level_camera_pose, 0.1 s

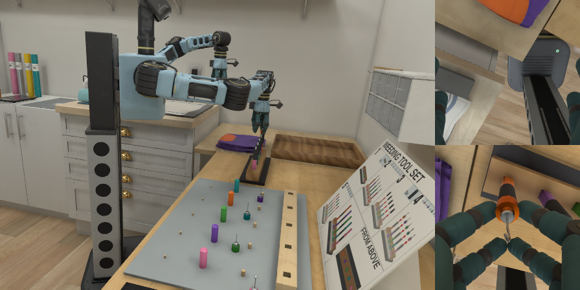R 202 320 1298, 0 100 0, 10 0 -99, 14, tips 18 -15 131, 19 15 131, -19 8 128, -19 -8 128. L 15 168 1511, 0 100 0, 21 0 -98, 112, tips 19 66 131, 19 -66 131, -19 -66 131, -19 66 131. Base. Camera 466, 2 29 96, 100 -6 0
R551580575500600500510500401014t500500500i500500500m500500500r500500500 L504542628500600500521500402112t500500500i500500500m500500500r500500500 B500500500

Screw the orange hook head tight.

R550580575500600500500500400000t500501500i500499500
